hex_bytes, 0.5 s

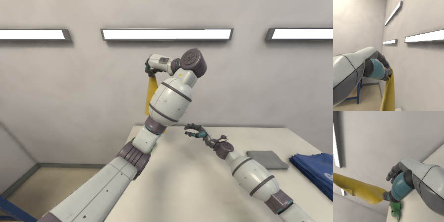R 145 498 602, -99 -9 11, 11 0 99, 42, tips 21 27 153, 30 89 155, 6 89 155. L -69 121 621, -35 60 72, 88 48 3, 0, tips 27 -70 148, 29 -87 154, 5 -54 150. Base. Head 0 30. Camera 1524, 0 50 87, 100 0 0

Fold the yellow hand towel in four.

800800800800800800A628008008008008008008008008007F98018098D776750BFFF800800800800800800800800800800800800800800
